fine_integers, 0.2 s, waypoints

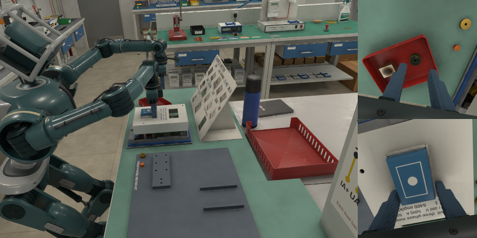R 474 62 122, 0 0 -100, 11 99 0, 55. L 545 307 141, 0 0 -100, -12 -99 0, 34. Base. Camera 418 -1020 710, 13 85 -51, 98 -18 -5
47447,6180,12242,1755,31365,17,5468,54503,30688,14089,31337,-1861,-55,3374,0,0,0

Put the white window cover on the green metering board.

47448,6158,10996,1760,31348,11,4476,54483,30689,14107,31338,-1861,-51,3374,2,3,-1
